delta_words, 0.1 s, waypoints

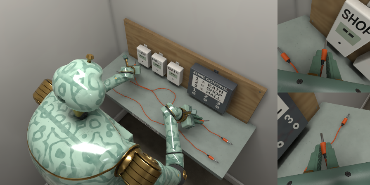R 234 1103 614, 78 62 9, 4 10 -99, 12. L -112 1100 1012, 14 59 80, 99 -9 -11, 12. Base. Camera 2052, -6 80 59, 100 8 0

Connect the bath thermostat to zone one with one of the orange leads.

R left 16 up 1 away 31 tipaway 2 ccw 13 close 11 L right 47 near 48 cw 11 tipright 2 close 12 B499500500
